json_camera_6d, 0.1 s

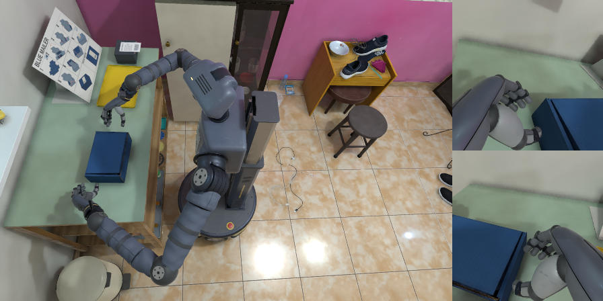R -522 -125 1241, -4 88 48, -100 -2 -3, 51, tips 15 15 125, 21 80 126, 4 81 125, -13 81 122, -27 83 109. L -584 155 1125, -5 -50 87, 100 -2 4, 42, tips 15 -19 124, 21 -75 125, 4 -75 126, -12 -76 121, -28 -78 109. Base. Camera 1184, 8 -47 -88
{"right": {"position": [-0.522, -0.125, 1.241], "rotation": [0.019, 0.480, -0.877, -0.999, -0.022, -0.034], "gripper": 0.051, "thumb": [0.015, 0.015, 0.125], "index": [0.021, 0.080, 0.126], "middle": [0.004, 0.081, 0.125], "ring": [-0.013, 0.081, 0.122], "little": [-0.027, 0.083, 0.109]}, "left": {"position": [-0.584, 0.155, 1.125], "rotation": [0.006, -0.868, -0.496, 0.999, -0.018, 0.044], "gripper": 0.042, "thumb": [0.015, -0.019, 0.124], "index": [0.021, -0.075, 0.125], "middle": [0.004, -0.075, 0.126], "ring": [-0.012, -0.076, 0.121], "little": [-0.028, -0.078, 0.109]}, "base": [0.000, 0.000, 0.000]}

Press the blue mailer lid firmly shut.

{"right": {"position": [-0.536, -0.115, 1.269], "rotation": [0.018, 0.355, -0.935, -0.996, -0.075, -0.048], "gripper": 0.052, "thumb": [0.014, 0.014, 0.125], "index": [0.021, 0.081, 0.125], "middle": [0.004, 0.080, 0.125], "ring": [-0.013, 0.081, 0.122], "little": [-0.027, 0.083, 0.109]}, "left": {"position": [-0.553, 0.147, 1.142], "rotation": [0.027, -0.857, -0.515, 0.996, -0.023, 0.090], "gripper": 0.050, "thumb": [0.015, -0.014, 0.124], "index": [0.021, -0.080, 0.125], "middle": [0.004, -0.080, 0.125], "ring": [-0.012, -0.081, 0.121], "little": [-0.028, -0.083, 0.109]}, "base": [0.000, 0.000, 0.000]}
